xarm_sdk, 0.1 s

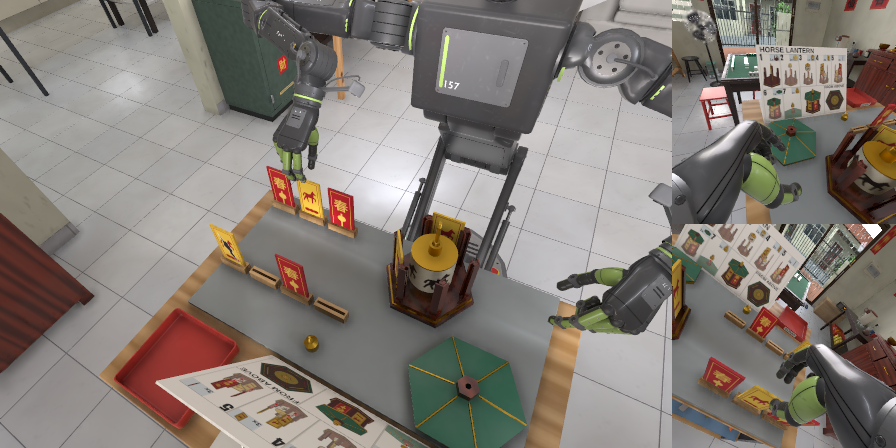R 390 -259 172, 5 0 -100, 100 -1 4, 29, tips 15 24 125, 24 69 125, 6 69 125, -10 40 66, -21 39 59. L 468 275 164, 0 -65 -76, -100 0 1, 34, tips 15 -13 124, 15 -80 125, 6 -44 74, -10 -40 66, -21 -39 60. Base. Camera 876 152 732, -53 -37 -76, -50 86 -8
right.set_servo_cartesian([389.6, -259.3, 172.4, 177.4, -0.2, 89.4])
right.set_gripper_position(261)
right.move_thumb(15.0, 24.3, 124.6)
right.move_index(23.6, 68.5, 125.2)
right.move_middle(6.4, 68.9, 125.1)
right.move_ring(-9.8, 39.9, 65.8)
right.move_little(-21.0, 39.5, 59.3)
left.set_servo_cartesian([468.2, 274.7, 164.2, 179.6, -40.3, -89.6])
left.set_gripper_position(298)
left.move_thumb(15.1, -13.2, 124.4)
left.move_index(15.1, -79.9, 125.1)
left.move_middle(6.3, -43.7, 74.3)
left.move_ring(-9.9, -40.0, 65.9)
left.move_little(-21.3, -39.4, 59.7)
base.move(0.0, 0.0, 0.0)

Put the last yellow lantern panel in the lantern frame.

right.set_servo_cartesian([388.7, -260.6, 159.5, 177.5, -0.2, 89.9])
right.move_thumb(15.0, 24.4, 124.6)
right.move_index(23.6, 68.6, 125.2)
right.move_middle(6.4, 69.5, 125.2)
right.move_ring(-9.9, 39.8, 65.8)
right.move_little(-20.8, 39.4, 59.3)
left.set_servo_cartesian([468.5, 275.1, 164.0, 179.5, -40.4, -89.6])
left.set_gripper_position(299)
left.move_thumb(15.2, -12.9, 124.4)
left.move_index(15.5, -80.4, 125.3)
left.move_middle(6.2, -44.0, 74.9)
left.move_ring(-9.9, -40.1, 65.8)
left.move_little(-21.0, -39.5, 59.8)
base.move(0.0, -0.1, 0.0)
